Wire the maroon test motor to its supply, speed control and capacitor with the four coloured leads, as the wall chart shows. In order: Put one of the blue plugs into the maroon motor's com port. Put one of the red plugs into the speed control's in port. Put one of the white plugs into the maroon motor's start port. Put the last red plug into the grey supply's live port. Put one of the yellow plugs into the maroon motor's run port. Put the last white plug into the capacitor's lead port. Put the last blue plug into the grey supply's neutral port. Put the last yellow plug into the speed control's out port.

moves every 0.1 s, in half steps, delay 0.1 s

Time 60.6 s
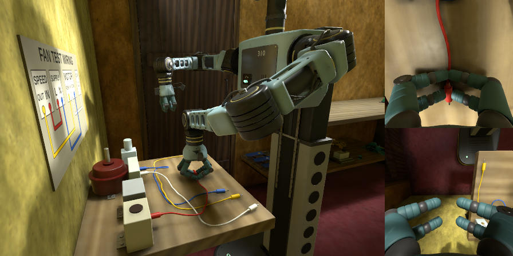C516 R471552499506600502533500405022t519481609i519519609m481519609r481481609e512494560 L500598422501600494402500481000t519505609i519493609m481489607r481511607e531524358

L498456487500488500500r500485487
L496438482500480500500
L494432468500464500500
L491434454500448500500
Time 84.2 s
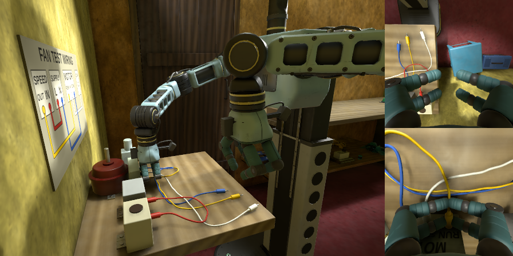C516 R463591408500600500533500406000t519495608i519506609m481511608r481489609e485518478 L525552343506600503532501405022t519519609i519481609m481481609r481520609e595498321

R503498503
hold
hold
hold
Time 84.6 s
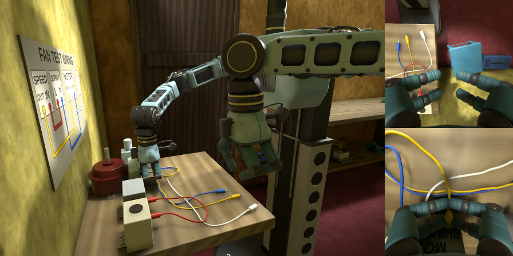C516 R463591408500600500533500406000t519495608i519506609m481511608r481489609e485518479 L524553343506600503532501405022t519519609i519481609m481481609r481520609e595498321

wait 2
Rm500482485r500518484
Rt500505494i500490489m500487489r500513489
Rt500495499i500502497m500499497r500502497
Rt500489501i500512500m500507500r500493500
Rt500487503i500514502m500508501r500492501
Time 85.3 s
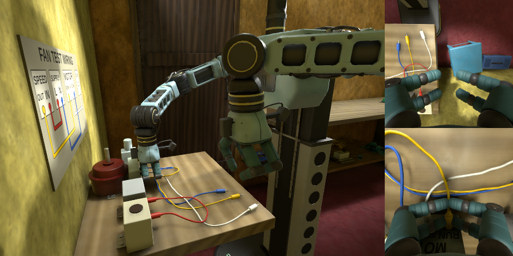C516 R463591408501600501533500406000t519492607i519507607m481512608r481488609e485518479 L525553343506600503532501405022t519519609i519481609m481481609r481520609e595498321

Rt500491502i500511502m500508501r500492500
Ri500505501m500504501
Rm500501500r500497500
hold
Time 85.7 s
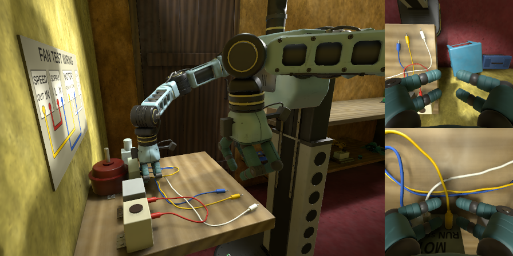C516 R463591408501600501533500406022t519481609i519519609m481520609r481480608e485518479 L525553343506600503532501405022t519519609i519481609m481481609r481520609e595498321

Rr500499501
R501498503
R503486503
R509472505
R524448510500496500500r500500501
R540434518500490500500r500501500
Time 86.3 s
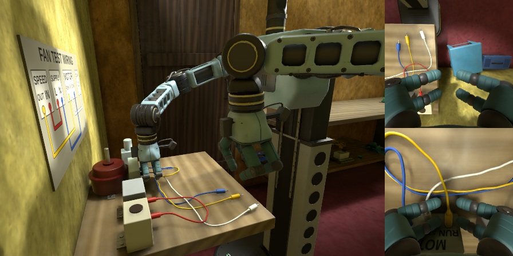C516 R464588408501600500533500406022t519481609i519519609m481519609r481480609e484516481 L525553343506600503532501405022t519519609i519481609m481481609r481520609e595498321

R555438526501466498500
R565454533501440496500
R566472536504418495500
R564484535504408495500
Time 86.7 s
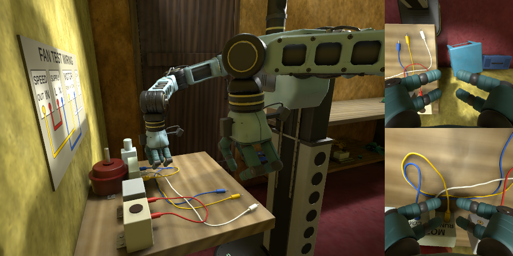C516 R473579412501600501552500415022t519481609i519519609m481519609r481480609e481512488 L525553343506600503532501405022t519519609i519481609m481481609r481520609e595498321

R561490532506404496500
R557490531506404496500
R556490528505406498500
R552490527505410498500
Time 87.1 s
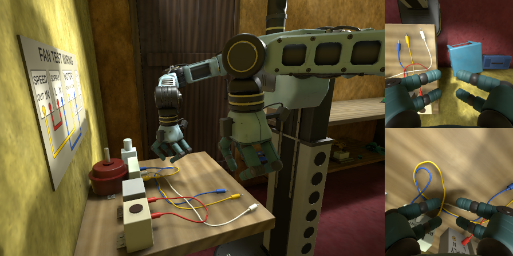C516 R483577417501600504589501455022t519481609i519519609m481519609r481480609e480511491 L525553343506600503532501405022t519519609i519481609m481481609r481520609e595498321

R543494522504426499500
R531494515504446499500
R518496509503470499500
hold
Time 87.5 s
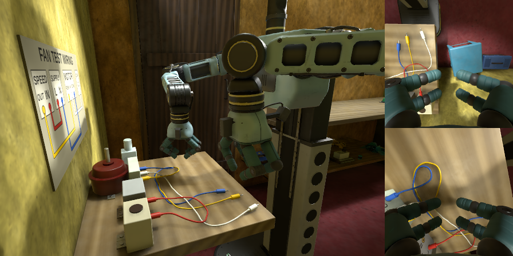C516 R489576420499600507600501495022t519481609i519519609m481519609r481480609e480509492 L525553343506600503532501405022t519519609i519481609m481481609r481520609e595498321

hold
R501500503
hold
hold
hold
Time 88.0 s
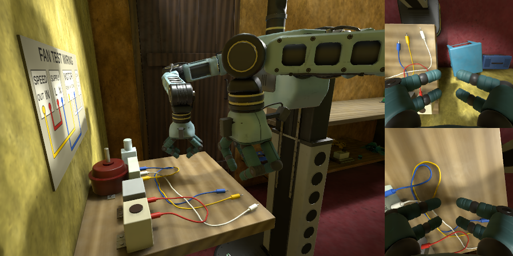C516 R490576420500600507600500498022t519481609i519519609m481519609r481480609e480509492 L525553343506600503532501405022t519519609i519481609m481481609r481520609e595498321

B500501500
B500508500
B500522500
B500537499
B500546499
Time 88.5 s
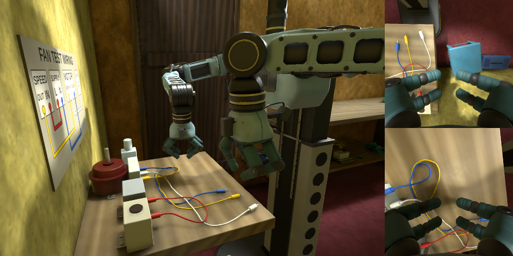C516 R491576417500600506600500498022t519481609i519519609m481519609r481480609e483509484 L526552340506600502532500405022t519519609i519481609m481481609r481520609e597498313

B500547500
B500542500
B500530500
B500514500
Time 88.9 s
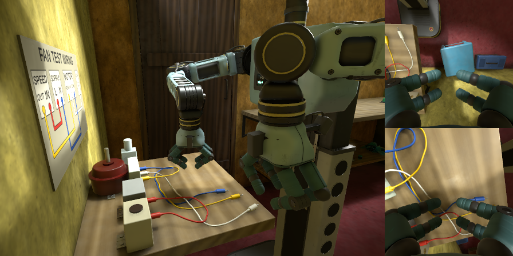C516 R498576397500600508600500498022t519481609i519519609m481519609r481480609e488509468 L533553320506600503532501405022t519519609i519481609m481481609r481520609e603498297

hold
hold
hold
hold
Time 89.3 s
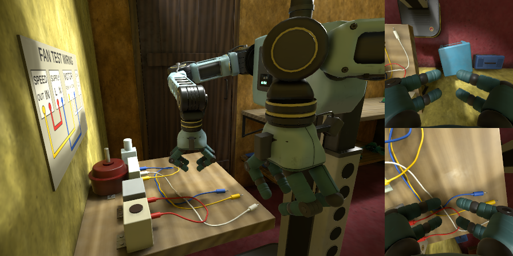C516 R498576397500600507600500498022t519481609i519519609m481519609r481480609e488509468 L532552320506600502532500405022t519519609i519481609m481481609r481520609e603498297

hold
hold
hold
hold
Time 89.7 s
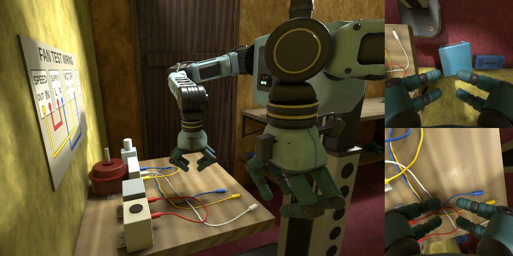C516 R499576396500600507600500498022t519481609i519519609m481519609r481480609e488509468 L533553319506600503532501405022t519519609i519481609m481481609r481520609e603498297

R506500500500486500500
R515502495500470500500
R526504486500442500500
R534504480500418500500
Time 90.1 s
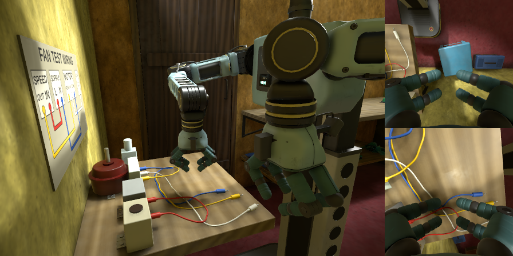C516 R500576396499600507600500508022t519481609i519519609m481519609r481480609e489509466 L533553319506600503532501405022t519519609i519481609m481481609r481520609e603498296

R541506474500400500500
R544506471500392500500
R547506468500390500500
R550506465498388499500
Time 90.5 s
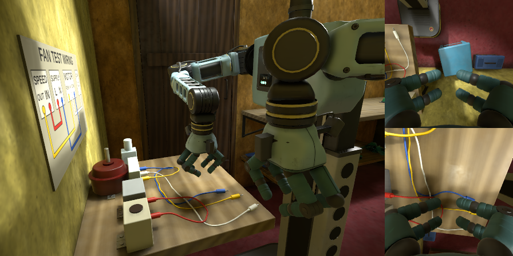C516 R506577391496600506580500560022t519481609i519519609m481519609r481480609e490509460 L533553319506600503532501405022t519519609i519481609m481481609r481520609e603498296

R553508463498388499500
R554508462498388499500
R558508461500390500500
R560508462500390500500
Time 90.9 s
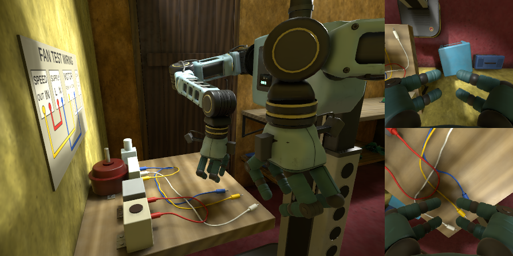C516 R515579384493600502526500597022t519481609i519519609m481519609r481480609e492508452 L533553319506600503532501405022t519519609i519481609m481481609r481520609e603498296

R565512459500390500500
R569518461498392499500
R573534462498408499500
R569548467498428499500
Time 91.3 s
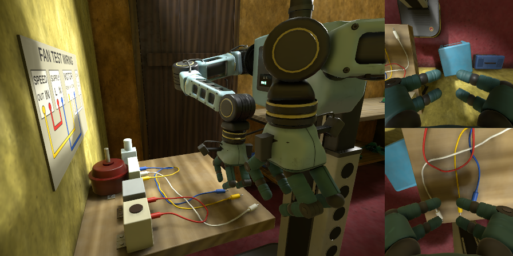C516 R526581377493600498464499593022t519481609i519519609m481519609r481480609e496508443 L533553319506600503532501405022t519519609i519481609m481481609r481520609e603498296

R553550476498456499500
R534540487
R518524496
hold
